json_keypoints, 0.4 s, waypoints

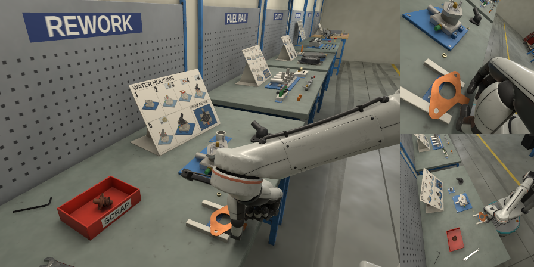R 491 97 895, 0 -1 -100, 0 -100 1, 15, tips 24 41 154, 25 92 156, 9 62 105, -14 57 94, -30 56 85. Base. Camera 349 588 1396, 44 -79 -43, -88 -48 0
{"arm": {"points": [491.6, 98.0, 1014.6, 491.1, 114.7, 894.5, 491.2, 80.0, 894.7], "thumb": [24.0, 40.8, 154.4], "index": [24.7, 92.1, 156.4], "middle": [8.9, 61.6, 105.0], "ring": [-13.8, 57.3, 93.8], "little": [-30.3, 55.6, 84.7]}, "base": [0.0, 0.0, 0.000]}

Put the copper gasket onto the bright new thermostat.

{"arm": {"points": [491.3, 97.9, 1009.9, 491.2, 113.7, 889.9, 490.9, 81.5, 890.0], "thumb": [24.0, 43.8, 154.4], "index": [24.7, 89.1, 156.4], "middle": [9.0, 61.8, 105.4], "ring": [-13.8, 57.5, 94.4], "little": [-29.8, 54.7, 84.5]}, "base": [0.1, 0.1, 0.000]}
